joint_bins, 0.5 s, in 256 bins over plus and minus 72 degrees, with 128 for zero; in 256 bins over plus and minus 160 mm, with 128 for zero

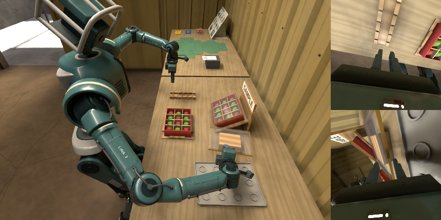R joints 41 51 -52 69 133 -55 3, 554 -251 55, 34 84 -43, -18 -39 -90, 38. L joints 96 65 -101 111 -89 84 -148, 419 297 140, -1 -1 -100, -24 -97 1, 20. Torso joints 413. Base. Camera 224 -758 746, 10 78 -62, 99 -16 -4

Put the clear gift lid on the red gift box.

129 122 127 125 125 131 128 89 128 128 128 128 128 128 128 46 128 128 128 128
